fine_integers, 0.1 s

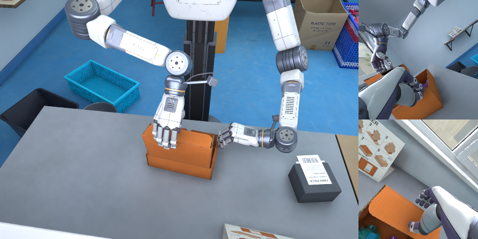R 603 -18 985, 3 -1 -100, 99 -13 3, 50, tips 15 12 125, 21 77 125, 4 77 125, -13 77 122, -28 79 110. L 477 135 845, -8 -64 -76, 10 76 -65, 0, tips 14 -40 124, 22 -48 125, 4 -50 126, -13 -47 122, -28 -49 109. Base. Camera 1093 75 1608, -67 -11 -74, -14 99 -1
60256,-1826,98462,23402,20552,333,4997,1507,1185,12485,2131,7665,12524,409,7699,12541,-1275,7729,12191,-2756,7894,10964,47685,13544,84544,-1903,-29027,10618,0,1389,-3978,12378,2215,-4812,12492,376,-4956,12566,-1253,-4714,12177,-2756,-4915,10925,0,0,0

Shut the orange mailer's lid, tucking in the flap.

58730,-1643,97385,23854,20948,-473,4045,1501,1769,12486,2131,7273,12524,409,7211,12541,-1275,7343,12191,-2756,7606,10964,47660,13523,84220,-1866,-29002,10541,0,1390,-4377,12278,2218,-4828,12488,395,-4836,12507,-1253,-4707,12177,-2752,-4960,10925,0,-6,3
